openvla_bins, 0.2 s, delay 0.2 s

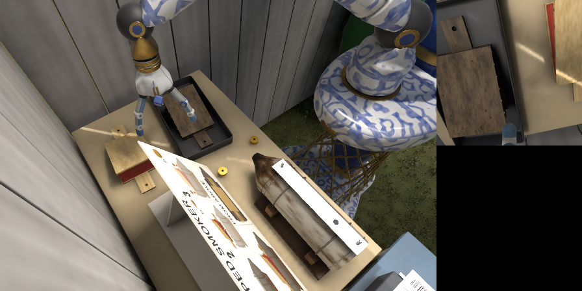R -146 -83 761, 9 66 75, -97 -11 21, 142, tips 0 -81 147, 70 40 146, -70 40 147. Base. Camera 719, -1 -55 -83

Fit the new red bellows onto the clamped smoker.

123 142 123 127 173 163 255 128 128 128 128 128 128 128 128 128 128 128 128
